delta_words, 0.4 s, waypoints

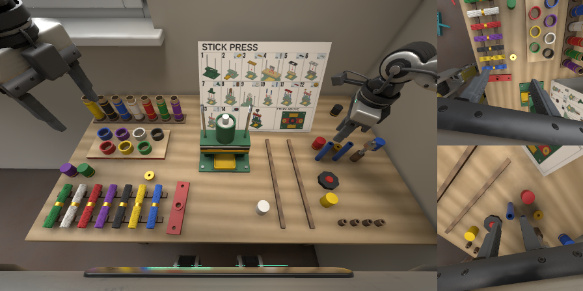R 344 391 317, -2 100 1, 53 0 85, 33. L -261 225 239, 0 100 0, 34 0 94, 69. Base. Head 0 55. Camera 535, 0 82 57, 100 0 0

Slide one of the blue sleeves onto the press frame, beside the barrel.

R right 1 down 70 near 1 ccw 1 tipright 1 L right 0
